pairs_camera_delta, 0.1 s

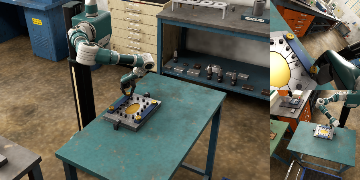R -40 16 1728, 2 84 54, -99 -7 15, 10, tips 13 29 124, 15 63 125, 7 45 63, -10 43 56, -22 42 51. Base. Camera 993, -3 -85 -53

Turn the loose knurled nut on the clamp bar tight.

position x=+0 y=+0 z=-1 rotation rx=+0.1 ry=+0.5 rz=+0.2 grip=-10 thumb thumb_x=+9 thumb_y=+20 thumb_z=-7 index index_x=+3 index_y=-17 index_z=-6 middle middle_x=+0 middle_y=+0 middle_z=+0 ring ring_x=+0 ring_y=-1 ring_z=+0 little little_x=+0 little_y=+0 little_z=+0 | base forward=+0 left=+0 turn_left=+0.0
